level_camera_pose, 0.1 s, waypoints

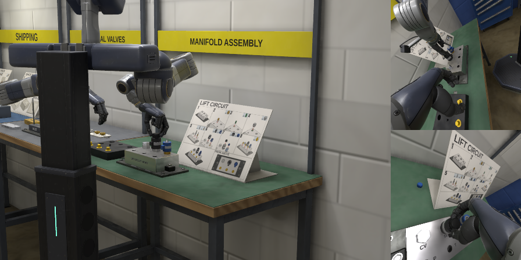R -163 430 2250, 0 100 1, 100 0 -5, 24, tips 7 27 123, 25 62 125, 8 70 126, -10 43 56, -22 41 51. L -434 392 2329, 0 100 0, -94 0 35, 50, tips 15 -14 125, 24 -79 125, 7 -79 125, -10 -40 66, -22 -39 60. Base. Camera 571, 0 18 98, 100 0 0
R459607812500600501600500495024t500500500i500500500m500500500r500500500l500500500 L391598832500600500406500535050t500500500i500500500m500500500r500500500l500500500 B500500500

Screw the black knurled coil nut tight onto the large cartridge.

R459607811500600500590500543039t505492501i499511500m500505500r500500503l501498504 L391597832500600500406500533051
